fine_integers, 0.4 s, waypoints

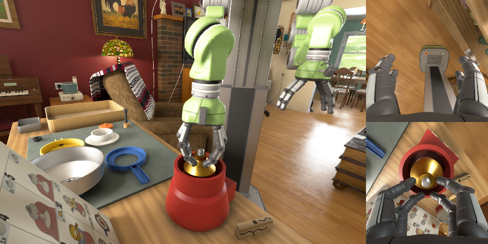R 634 -212 166, 0 0 -100, 3 100 0, 40, tips 18 -29 146, 18 27 147, -18 14 146, -18 -13 147. L 369 123 244, 0 0 -100, 0 -100 0, 126, tips 18 74 147, 18 -74 147, -18 -74 147, -18 74 147. Base. Camera 1024 -211 395, -93 -11 -34, -13 99 4
63352,-21193,16636,-464,-31405,27,3990,1828,-2935,14644,1842,2655,14660,-1842,1443,14648,-1842,-1272,14664,36861,12310,24450,31412,1,-21,12610,1843,7401,14657,1842,-7408,14653,-1842,-7408,14653,-1842,7409,14653,0,0,0

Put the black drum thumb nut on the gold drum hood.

63352,-21193,18036,-657,-31399,-16,4073,1828,-2799,14643,1842,2855,14660,-1842,2809,14645,-1842,-2741,14663,36815,12293,24442,31411,2,-9,12610,1843,7401,14657,1842,-7408,14653,-1842,-7408,14653,-1842,7409,14653,0,0,0
